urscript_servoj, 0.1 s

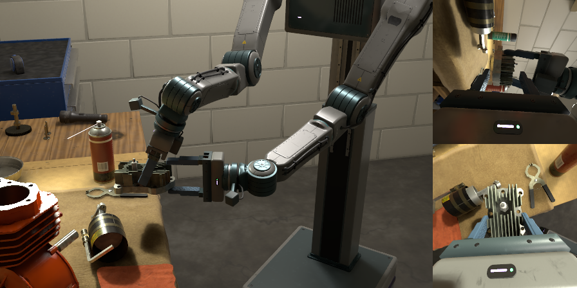R joints 52 -14 47 -32 -90 -112, 797 -159 134, 21 -37 -91, -87 -50 0, 73. L joints 35 -14 44 86 -51 -12, 769 -105 126, 49 -87 -1, 1 0 100, 66. Torso joints 888. Camera 1632 597 709, -76 -51 -41, -55 83 -1
servoj([0.8992, -0.2383, 0.8143, -0.5577, -1.5640, -1.9600]) # right
rq_move(87) # right
servoj([0.6137, -0.2424, 0.7732, 1.5045, -0.8909, -0.2134]) # left
rq_move(102) # left
set_torso([0.888])

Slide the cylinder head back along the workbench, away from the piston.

servoj([0.8076, -0.2349, 0.9922, -0.5652, -1.6176, -2.0415]) # right
rq_move(110) # right
servoj([0.4675, -0.1783, 1.0350, 1.4566, -0.9661, -0.0826]) # left
